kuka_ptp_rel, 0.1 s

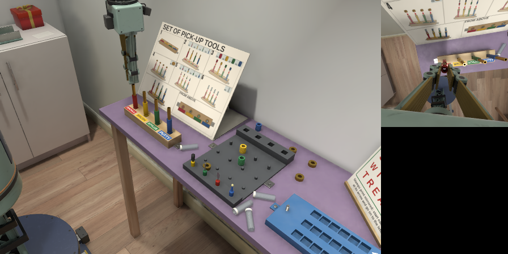R joints 14 28 133 0 20 1, 559 -131 158, 0 0 -100, -26 -97 0, 18. Torso joints 146. Camera 74 -961 637, 54 59 -59, 74 -67 1

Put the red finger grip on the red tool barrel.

PTP_REL {A1 0.01, A2 0.21, A3 0.10, A4 0.00, A5 -0.31, A6 0.00}
GRIP(0.0)
